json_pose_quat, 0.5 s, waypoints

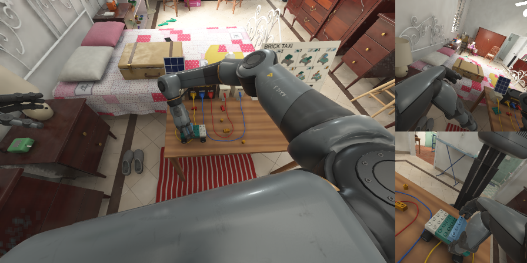R 462 -55 79, -3 -25 -97, -100 7 2, 70, tips 17 3 124, 27 89 125, 6 90 124, -13 40 66. L 467 389 325, 24 -77 -59, -95 -31 1, 96, tips 17 13 122, 29 -106 123, 6 -107 125, -18 -107 121. Camera 116 -15 639, 49 -11 -86, -22 -97 0
{"right": {"position": [0.462, -0.055, 0.079], "rotation": [0.097, 0.678, -0.724, 0.079], "gripper": 0.070, "thumb": [0.017, 0.003, 0.124], "index": [0.027, 0.089, 0.125], "middle": [0.006, 0.090, 0.124], "ring": [-0.013, 0.040, 0.066]}, "left": {"position": [0.467, 0.389, 0.325], "rotation": [0.271, 0.722, -0.522, 0.365], "gripper": 0.096, "thumb": [0.017, 0.013, 0.122], "index": [0.029, -0.106, 0.123], "middle": [0.006, -0.107, 0.125], "ring": [-0.018, -0.107, 0.121]}}

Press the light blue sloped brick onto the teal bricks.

{"right": {"position": [0.464, -0.057, 0.093], "rotation": [0.076, 0.764, -0.639, 0.044], "thumb": [0.016, 0.003, 0.124], "index": [0.028, 0.089, 0.125], "middle": [0.006, 0.089, 0.124]}, "left": {"rotation": [0.270, 0.723, -0.520, 0.366]}}
